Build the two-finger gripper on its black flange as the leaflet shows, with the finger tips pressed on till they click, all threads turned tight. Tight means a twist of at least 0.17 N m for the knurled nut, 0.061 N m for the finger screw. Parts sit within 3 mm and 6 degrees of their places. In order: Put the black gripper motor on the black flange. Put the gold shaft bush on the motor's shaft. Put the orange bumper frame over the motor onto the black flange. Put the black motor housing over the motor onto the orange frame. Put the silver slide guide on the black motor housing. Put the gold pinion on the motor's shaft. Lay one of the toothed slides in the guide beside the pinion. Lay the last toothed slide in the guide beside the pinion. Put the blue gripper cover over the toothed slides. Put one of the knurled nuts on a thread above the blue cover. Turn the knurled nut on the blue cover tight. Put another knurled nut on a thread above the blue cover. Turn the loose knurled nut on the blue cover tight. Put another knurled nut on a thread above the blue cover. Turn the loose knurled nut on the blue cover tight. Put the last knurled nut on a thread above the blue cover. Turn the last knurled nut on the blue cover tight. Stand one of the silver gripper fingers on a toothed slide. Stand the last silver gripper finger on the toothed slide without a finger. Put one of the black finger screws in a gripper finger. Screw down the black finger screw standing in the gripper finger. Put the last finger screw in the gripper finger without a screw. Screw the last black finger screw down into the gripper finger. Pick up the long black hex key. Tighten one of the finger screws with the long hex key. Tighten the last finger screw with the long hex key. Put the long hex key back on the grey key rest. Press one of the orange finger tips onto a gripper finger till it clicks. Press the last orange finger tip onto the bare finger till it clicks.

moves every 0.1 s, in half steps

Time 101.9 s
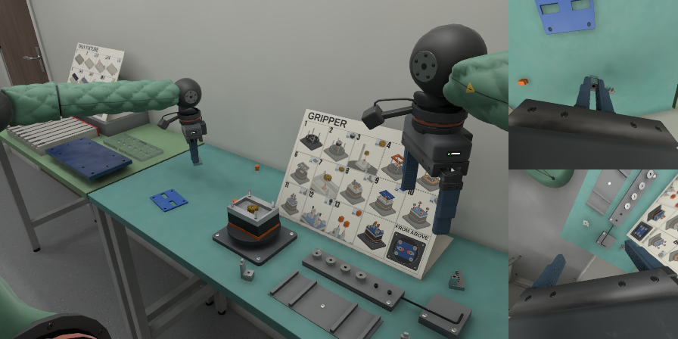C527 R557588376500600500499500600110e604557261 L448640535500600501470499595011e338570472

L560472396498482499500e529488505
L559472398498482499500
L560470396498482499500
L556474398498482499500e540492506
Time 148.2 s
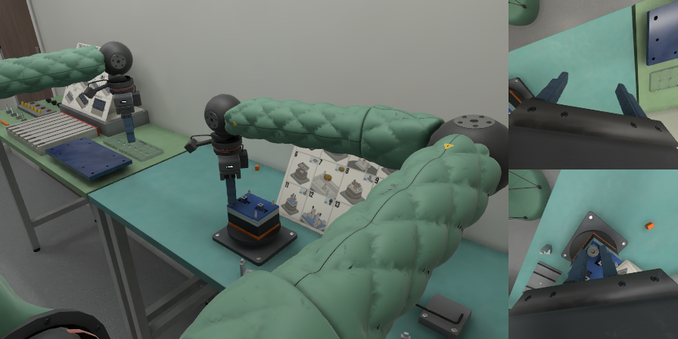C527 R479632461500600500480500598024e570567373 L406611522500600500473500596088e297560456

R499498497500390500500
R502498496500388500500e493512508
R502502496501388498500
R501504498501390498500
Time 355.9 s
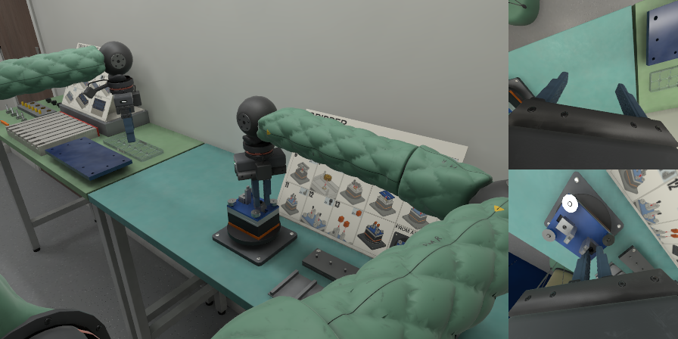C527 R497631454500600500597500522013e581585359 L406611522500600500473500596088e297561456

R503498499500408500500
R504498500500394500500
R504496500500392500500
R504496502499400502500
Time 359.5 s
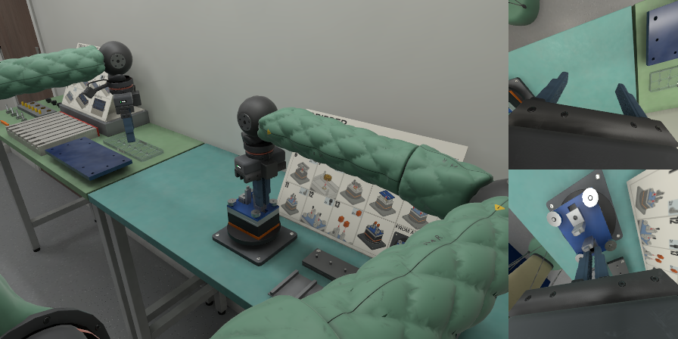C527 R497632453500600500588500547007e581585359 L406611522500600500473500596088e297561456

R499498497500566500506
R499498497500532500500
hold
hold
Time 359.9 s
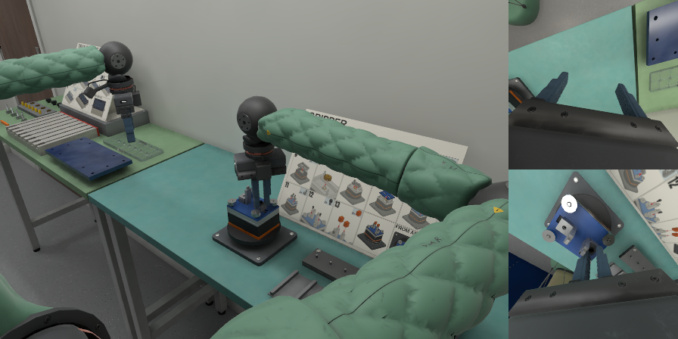C527 R497632454500600500598500518013e581586359 L406611522500600500473500596088e297561456

hold
hold
hold
R504496497500454500500
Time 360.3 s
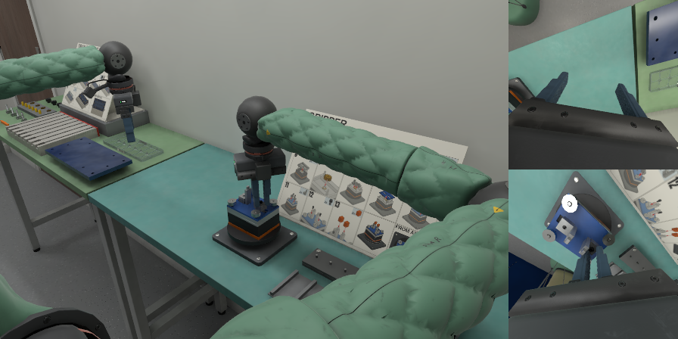C527 R497632453500600500597500523013e581586359 L406611522500600500473500596088e297561456

R505496498500410500500
R504496500500394500500
R504498500500392500500e496492507
R504498502501396503500
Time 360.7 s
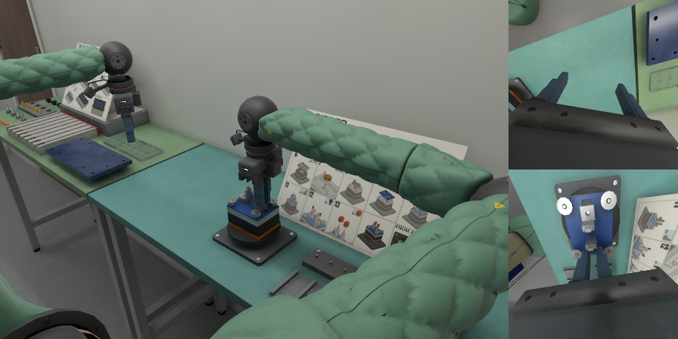C527 R498632454501600500552500585013e581584359 L406611522500600500473500596088e297561456

R504496502501406503487
R502496501500434500500
R501496498500470500500
hold
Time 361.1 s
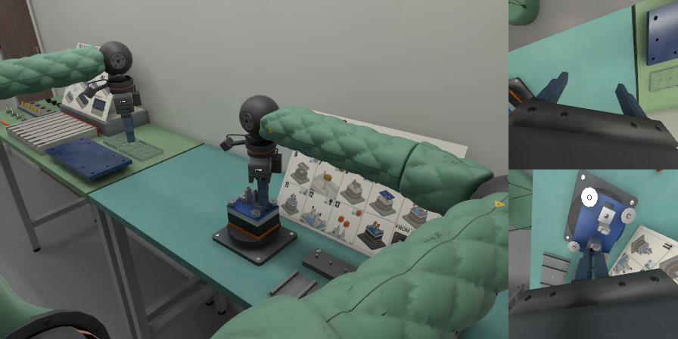C527 R498632455500600500516500599007e581583359 L406611522500600500473500596088e297561456

hold
R500496496501528498500
R498496495501572498500
R498498492500600500500
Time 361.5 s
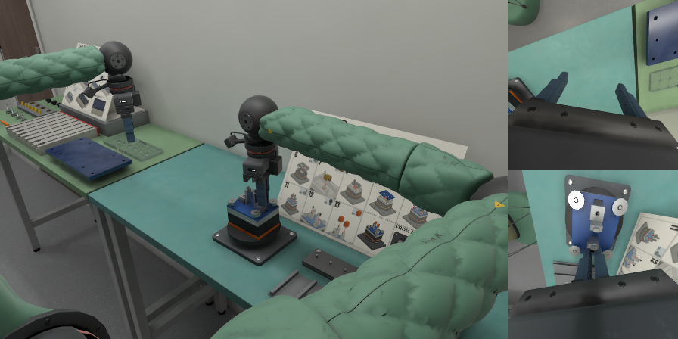C527 R498632454500600500548500588007e581584359 L406611522500600500473500596088e297561456

R498498492502608501500
R497496494501608498500
R496496495500598500500
R497498496500582500510e491502511
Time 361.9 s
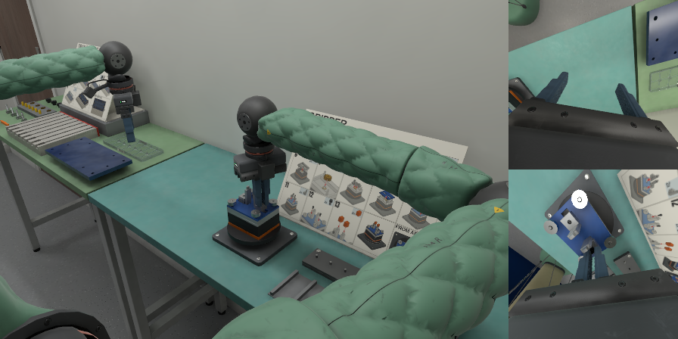C527 R497632453500600500595500530007e581586359 L406611522500600500473500596088e297561456

R499498497501542498506
R501496498501514498500
hold
R502498496500486500500
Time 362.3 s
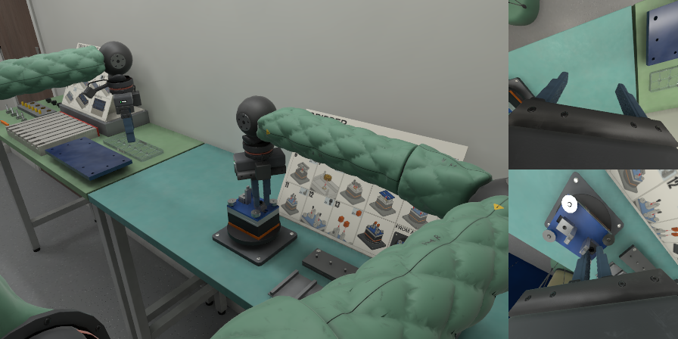C527 R497631454501600500598499518013e581585359 L406611522500600500473500596088e297561456

R504498497500446500500
R505496498500408500500
R504496500500394500500
R504498502499394502500
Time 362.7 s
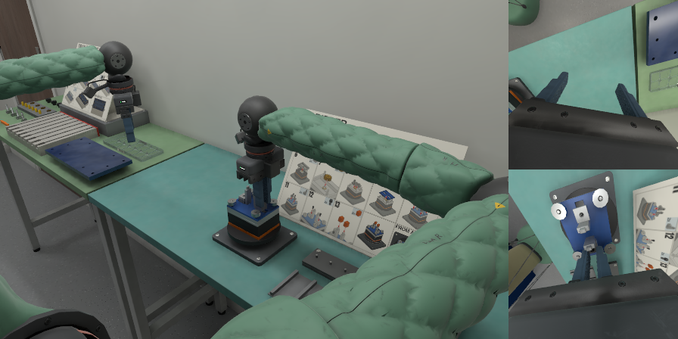C527 R498632454501600500565500576013e581584359 L406611522500600500473500596088e297561456

R504498502499400502500
R502496501502408501487
R501496498502440501500
R501498498500478500500
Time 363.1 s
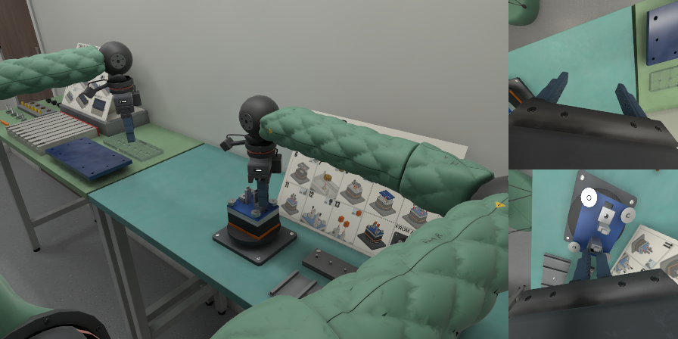C527 R498632455500600500516500599007e581583359 L406611522500600500473500596088e297561456

R501498498
R499498497500504500500
R500498496500538500500
R499498493500580500500
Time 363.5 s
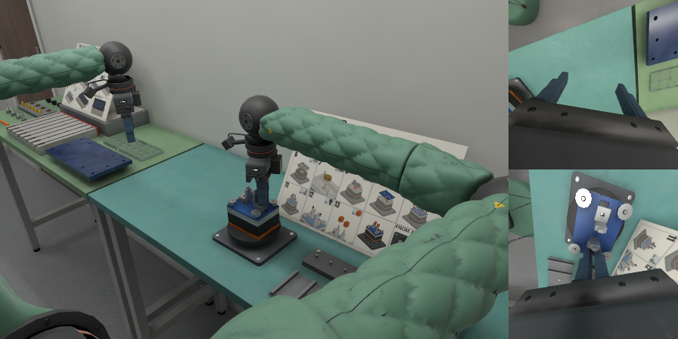C527 R498632454500600499535500594007e581584359 L406611522500600500473500596088e297561456

R498498492501602498500
R497498494501606498500
R497498494500604500500e492506510
R498498495500596500500
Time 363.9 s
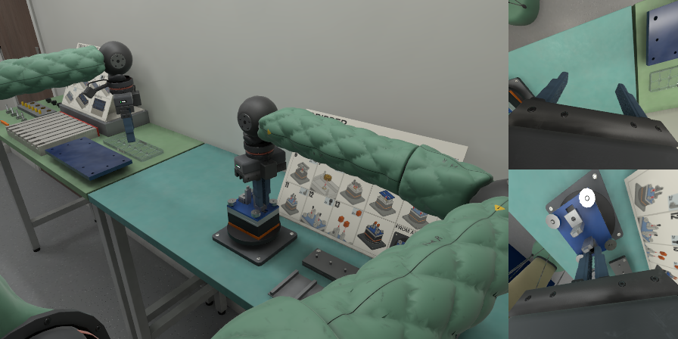C527 R497632453500600500591500541007e581585359 L406611522500600500473500596088e297561456

R497498496501572498510
R499498497501536498506
hold
hold
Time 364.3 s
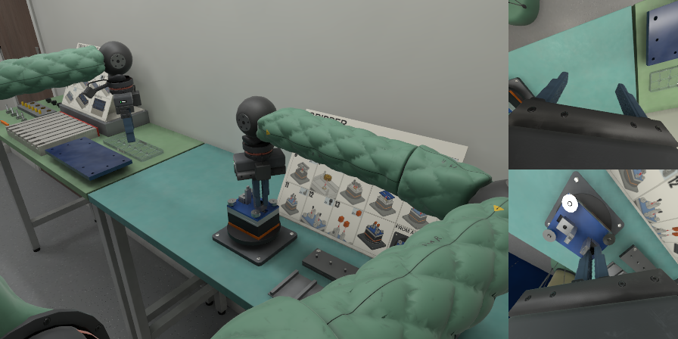C527 R497632453500600500598500518007e581585359 L406611522500600500473500596088e297561456

hold
hold
hold
hold
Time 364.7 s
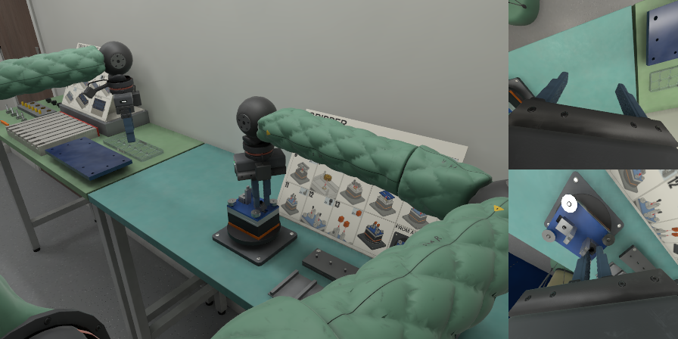C527 R497632453501600500598500518013e581585359 L406611522500600500473500596088e297561456

R502496496500478500500
R504496497500436500500
R504496500500404500500
R504496500500394500500
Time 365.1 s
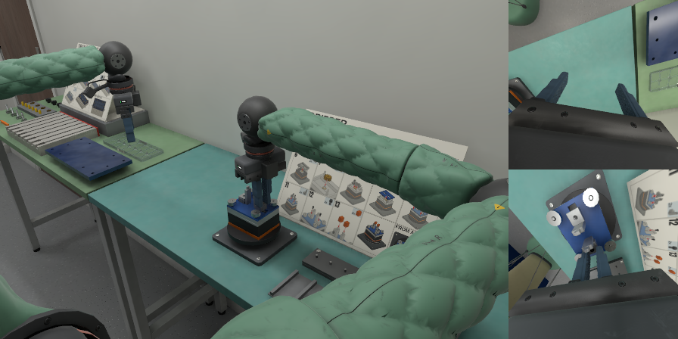C527 R498632454501600500577500564013e581584359 L406611522500600500473500596088e297561456

R504498502499392502500
R504498502499402502500
R502496501502414501487
R501496498502450501500
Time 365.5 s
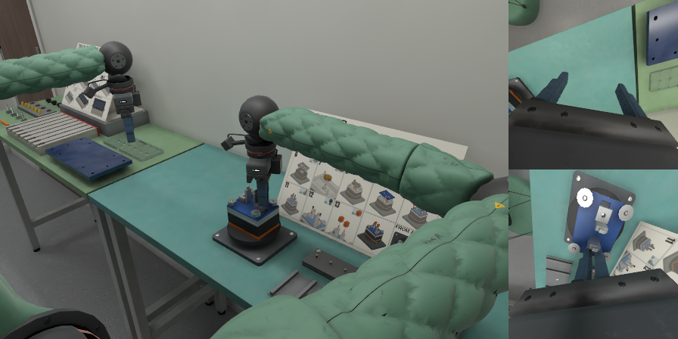C527 R498632455500600500520500598007e581584359 L406611522500600500473500596088e297561456

R501496498500482500500
hold
R499496497500508500500
R498498495500546500500
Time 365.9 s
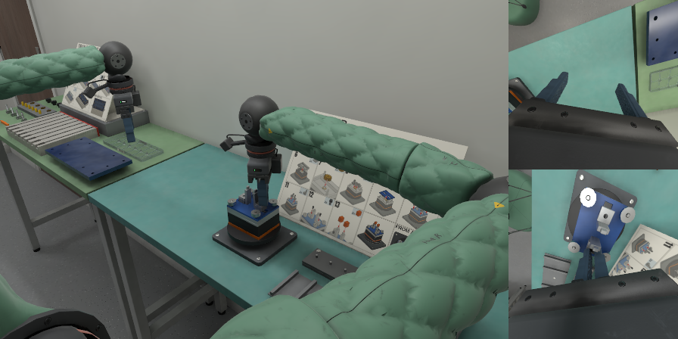C527 R498632455500600500523500597007e581584359 L406611522500600500473500596088e297561456

R499498493500586500500e493506508
R498496492500604500500
R498496492501608498500
R497498494501602498500
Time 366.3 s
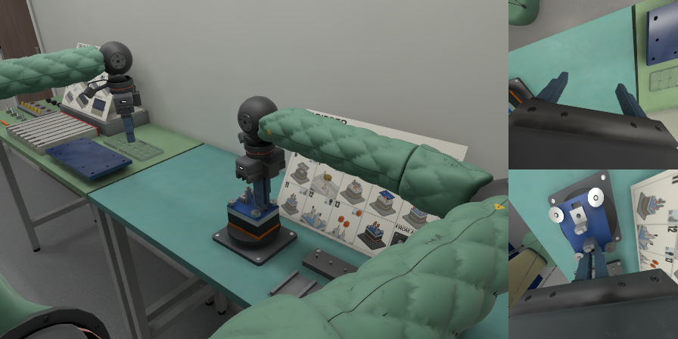C527 R498632454501600500584500554007e581584359 L406611522500600500473500596088e297561456

R496498495502594501510
R497498496502566501506
R501496498501530498500
R501496498
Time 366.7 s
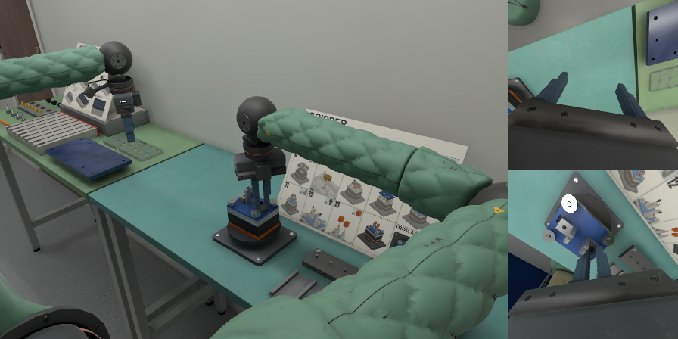C527 R497632454501600500598499518013e581586359 L406611522500600500473500596088e297561456

hold
R500498496
hold
hold
R501498498500492500500
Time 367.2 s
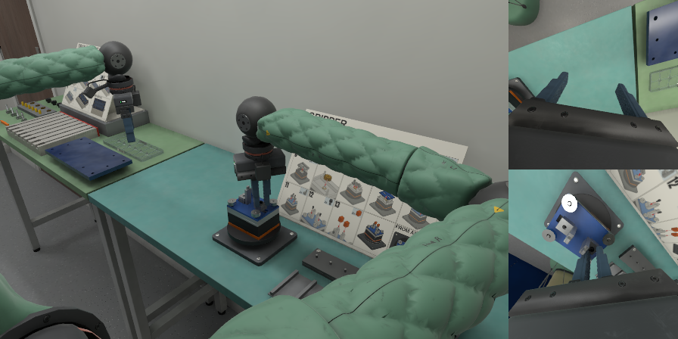C527 R497632453501600500598499519013e581586359 L406611522500600500473500596088e297561456

R503498499499454502500
R505496498499414502500
R505496498500396500500
R504496500500392500500e495492509
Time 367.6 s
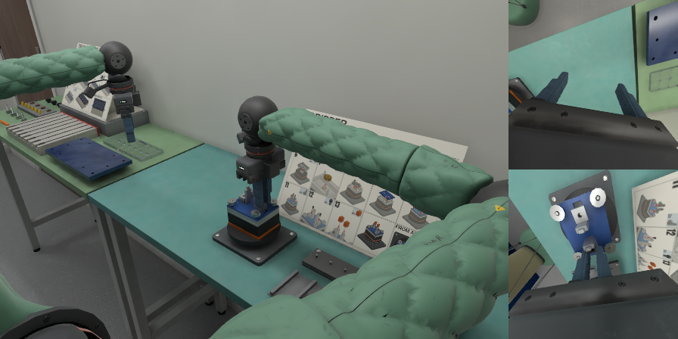C527 R498632454500600500575500566013e581585359 L406611522500600500473500596088e297561456

R504498502500398500500
R502496501499404502487
R500496500499432502500
R501496498502472501500
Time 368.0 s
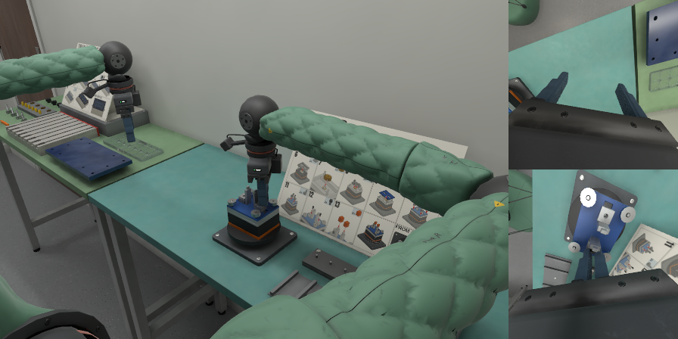C527 R498632455500600499517501599007e581583359 L406611522500600500473500596088e297561456

hold
hold
R500498496500528500500
R498498495500572500500
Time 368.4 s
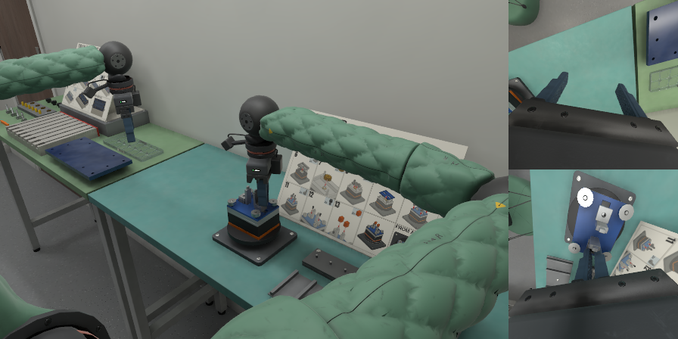C527 R498632454500600500531500595007e581584359 L406611522500600500473500596088e297561456

R497498494500600500500
R497498494500608500500
R497498494501604498500
R497498494501600498500e492506510
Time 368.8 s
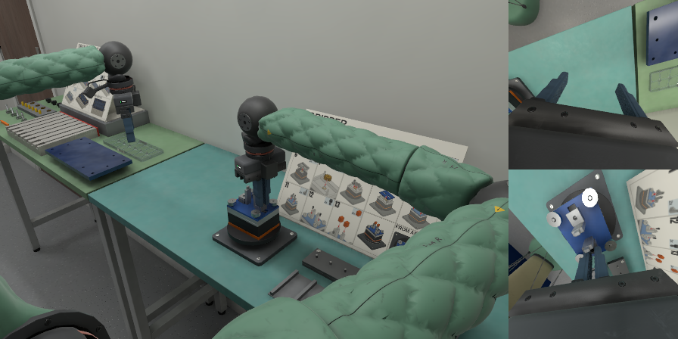C527 R497632453500600500589500546007e581585359 L406611522500600500473500596088e297561456

R497498496500582500510
R499498497500544500506
hold
hold
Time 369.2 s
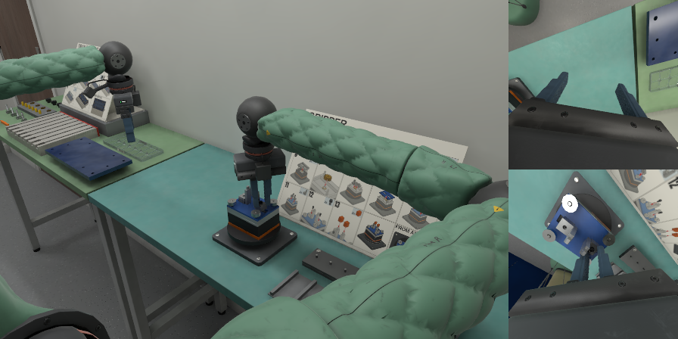C527 R497632453500600500598500519017e581585359 L406611522500600500473500596088e297561456

R502496496500500500500
hold
hold
hold
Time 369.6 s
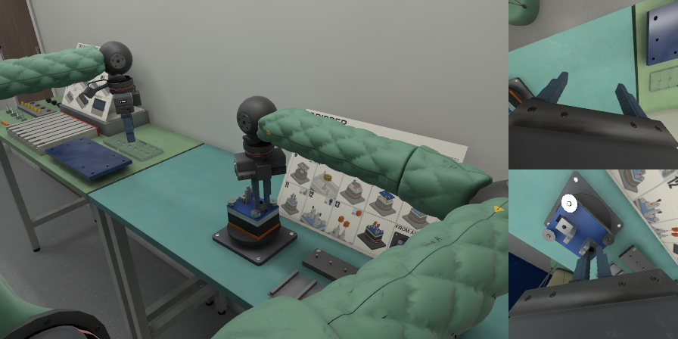C527 R497632453500600500598500519013e581585359 L406611522500600500473500596088e297561456

R501498498500486500500
R503498499500446500500
R503498499500410500500
R504496500500394500500
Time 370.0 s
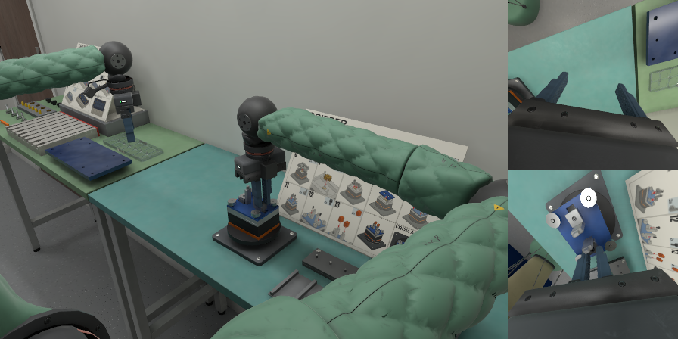C527 R498632454501600500580500561013e581585359 L406611522500600500473500596088e297561456

R504496500502392501500
R504496500501398503500
R502498501499408502487
R502498501500442500500
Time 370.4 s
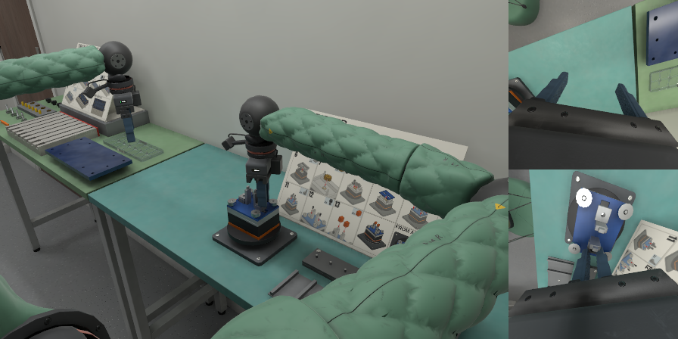C527 R498632455500600500521500598007e581584359 L406611522500600500473500596088e297561456

R501496498500476500500
hold
R499496497500504500500
R500496496501538498500e492500510
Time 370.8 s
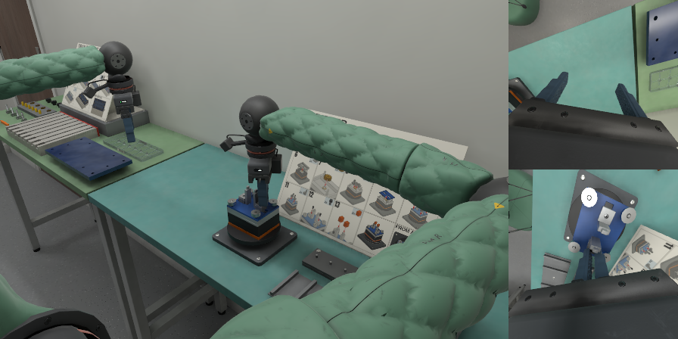C527 R498632455500600499520501598007e581584359 L406611522500600500473500596088e297561456

R499496493501578498500
R498496492503602499500
R497498494502610501500
R497496494500606500500e492510510
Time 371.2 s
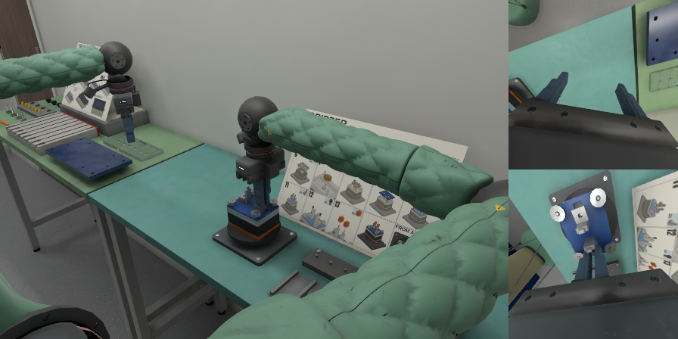C527 R498632454500600500582500558007e581585359 L406611522500600500473500596088e297560456

R496496495500596500500
R497496496501574498510
R499496497501536498506
hold
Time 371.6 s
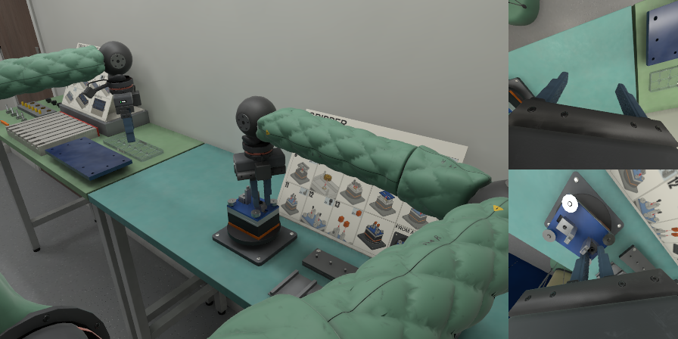C527 R497632453501600500598499519017e581585359 L406611522500600500473500596088e297561456

hold
R502498496500480500500
R504498497499436502500
R505498498499404502500
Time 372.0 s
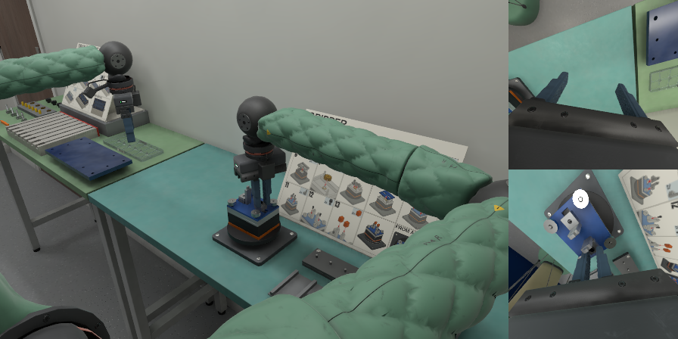C527 R498632454500600500588500547013e581585359 L406611522500600500473500596088e297561456

R504498500500394500500
R504496502502392501500
R504496502500398500500
R502496501500414500487
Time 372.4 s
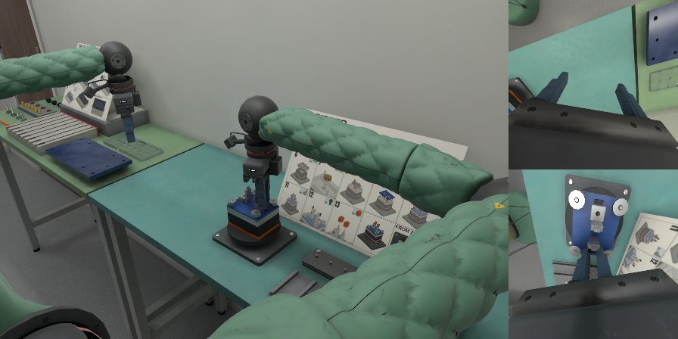C527 R498632454501600500531500595013e581584359 L406611522500600500473500596088e297561456

R500498500499448502500
R501498498499482502500
hold
R500496496500508500500
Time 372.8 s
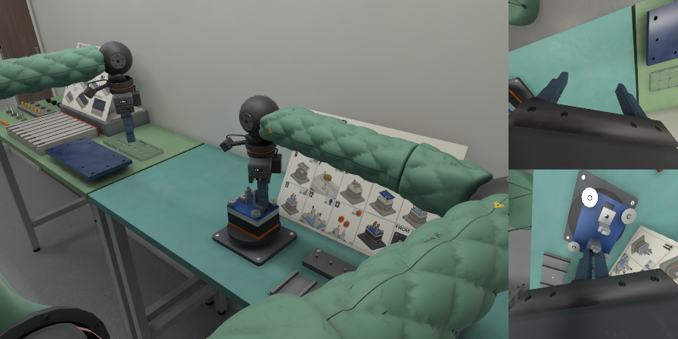C527 R498632455500600499516501599007e581584359 L406611522500600500473500596088e297561456

R498496495501546498500e497502505
R499496493501586498500
R499496493502604501500
R497498494502606501500
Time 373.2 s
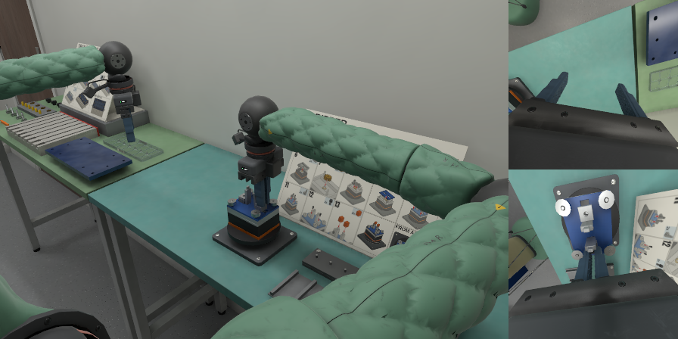C527 R498632454500600500571500570007e582584359 L406611522500600500473500596088e297561456

R497498494500600500500
R496496495501594498510
R497496496501568498505e491504511
R499498497500530500500
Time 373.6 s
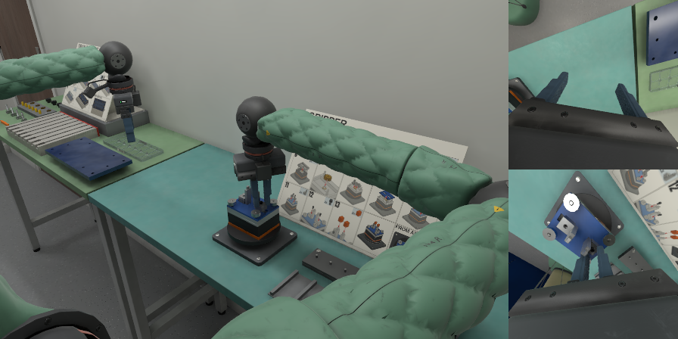C527 R497632453501600500598499520012e581585359 L406611522500600500473500596088e297561456

hold
hold
hold
hold
R502496496500456500500
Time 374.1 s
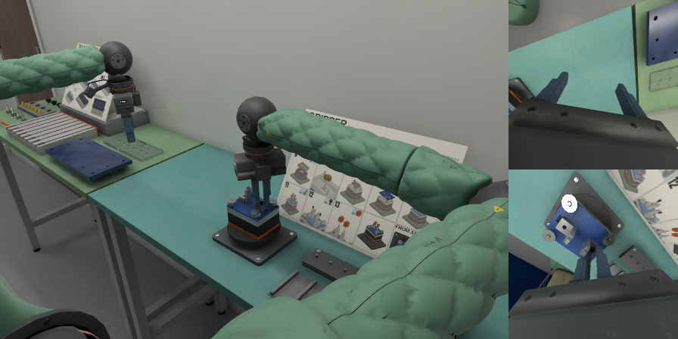C527 R497632453500600500598500522012e581585359 L406611522500600500473500596088e297561456

R505496498500410500500
R504496500500392500500
R504498500500392500500
R504498502500398500500
